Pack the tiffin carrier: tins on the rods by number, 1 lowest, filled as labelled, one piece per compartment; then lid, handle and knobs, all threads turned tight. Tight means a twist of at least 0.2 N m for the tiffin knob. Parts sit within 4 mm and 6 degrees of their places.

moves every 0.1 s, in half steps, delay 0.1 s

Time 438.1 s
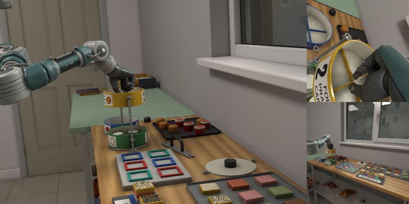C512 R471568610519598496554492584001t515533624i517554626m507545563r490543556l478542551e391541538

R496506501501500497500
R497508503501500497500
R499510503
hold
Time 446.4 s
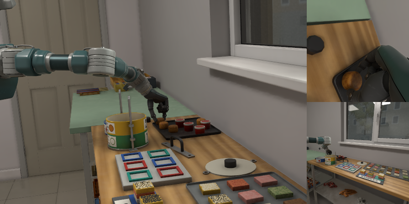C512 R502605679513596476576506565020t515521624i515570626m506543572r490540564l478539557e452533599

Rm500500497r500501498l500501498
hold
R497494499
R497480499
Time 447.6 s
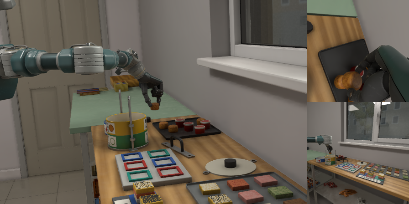C512 R496583660515596477571506570019t515522624i515569626m506543569r490541561l478540555e445528579

R465464402500490500500
R466464399500490500500
R466464399500490500500
R466464399499490503500
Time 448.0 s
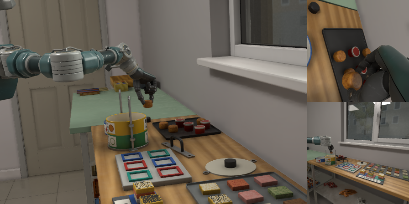C512 R490576639518596478565505575019t515522624i515569626m506543569r490541561l478540555e430531560

R465464402499488503500e416520438
R465464402500488500500e412526444
R467472401500490500500e413524452
R470498411498492501500e421522462
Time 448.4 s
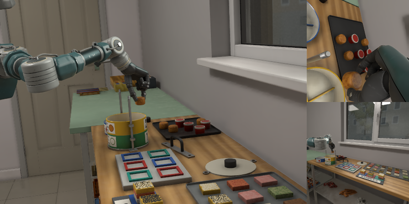C512 R483569618519596480559505581019t515522624i515569626m506543569r490541561l478540555e413535546

R474524428498492501500
R485538459
R494536483
R499522498
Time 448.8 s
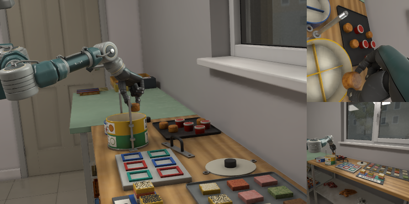C512 R479575604520596480555506583019t515522624i515569626m506543569r490541561l478540555e398538539

hold
R499500503
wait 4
R499500504
hold
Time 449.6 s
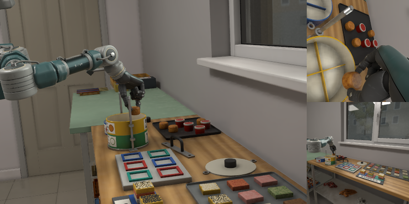C512 R479576604520596480555506583019t515522624i515569626m506543569r490541561l478540555e398538539

hold
hold
R497512503500498500500
R495528504
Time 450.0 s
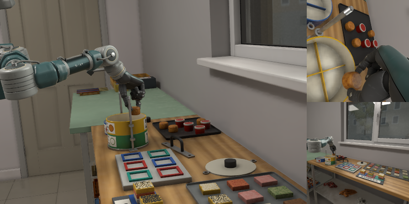C512 R479576605520596480555506583019t515522624i515569626m506543569r490541561l478540555e398538539

R494540502e493508498
R496546501e496508499
R499542503e501506502
R499536503e500502500
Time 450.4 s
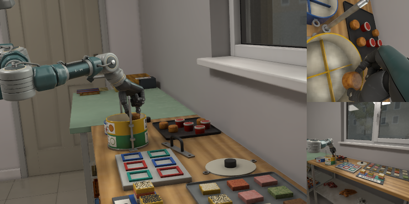C512 R479584605520596480555506583019t515522624i515569626m506543569r490541561l478540555e397539539

R497526503e500500500
R496520501t500503500i500497500r500500499e500500500
Rt500501500i500499500r500500499e500500500
Rt500499500i500501500r500500501
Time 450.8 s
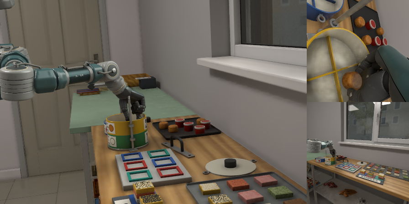C512 R479590605520596480555506583019t515522624i515570626m506543569r490541561l478540555e397539539

Rt500498500i500501500r500500501
Rt500498500i500502500
Rt500497500i500503500
Rt500496500i500506500m500500501l500500501
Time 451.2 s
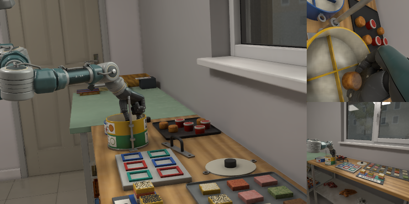C512 R479590605520596480555506583022t515520624i515571626m506543569r490541562l478540555e397539539

Rm500500502r500500502l500499502
Rt500498500m500500504l501499503
Rm500500504l501499503
Rr500500502
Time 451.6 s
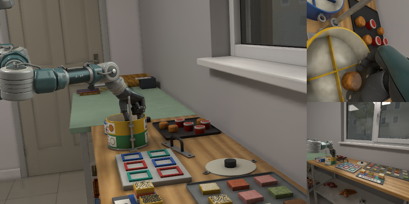C512 R479590605520596480555506583028t514517624i515577626m506543572r490541563l479539558e397539539

hold
Rm500500501l500500501
Rr500499501
hold
R499496503
R499482503
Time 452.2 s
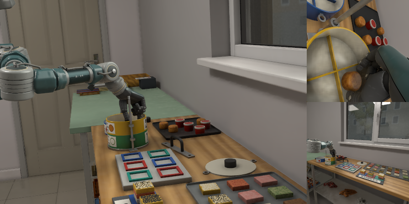C512 R479590605520596480555506583029t514517624i515577626m506543574r490540566l479539560e397539539

R499466504t501498500i500502499
R505444513501500502500t501497500e517502507
R515432529504498505500i500502500
R530446555506498506500
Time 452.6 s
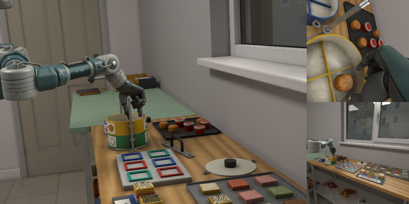C512 R480581607519596481555506584031t515515624i515579625m506543574r490540566l479539560e398539539

R541474579508498510500
R547494591510496511500
R548504593511496513500
R547508591512496510500
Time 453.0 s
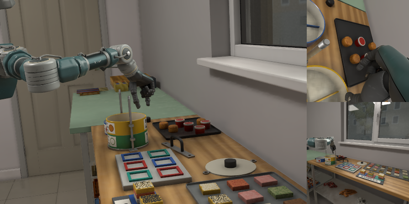C512 R488576623512598488552504585032t515514624i515579626m506543574r490540566l479539560e414535547

R547508591512496510500
R547508589512496510500
R544512588510498511500
R542528583510498509500
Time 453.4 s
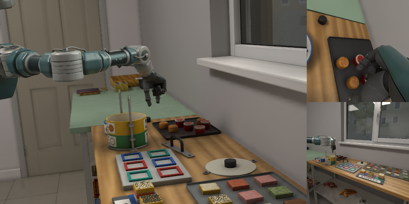C512 R499579645502600497549502587032t515514624i515579626m506543574r490540566l479539560e434529563

R538544576509498507500
R526564554508498506500
R516570533505498502500
R505560513
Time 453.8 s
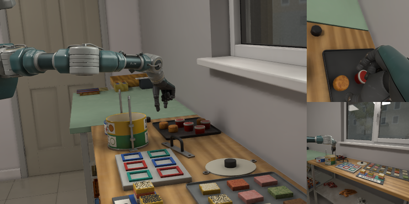C512 R506591658497600502548500588032t515514624i515579626m506543574r490540566l479539560e443529575

R499540504502500499500
R496520499
hold
R496500499
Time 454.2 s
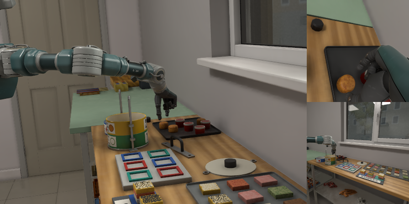C512 R506597659497600503548499588032t515514624i515579626m506543574r490540566l479539560e443530577

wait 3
R496496499
hold
hold
R496498499
hold
hold
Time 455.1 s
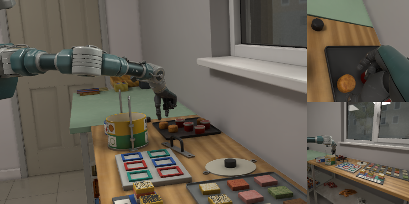C512 R506597658497600503548499588032t515514624i515579626m506543574r490540566l479539560e443530577

R496508499
R496518499t500504500i500497500e504498505
R496526499e507498508
R496524501t500505500i500495500m500500498r500500498l500500498
R496522501t500501500i500498500m500501500r499500500l501500500
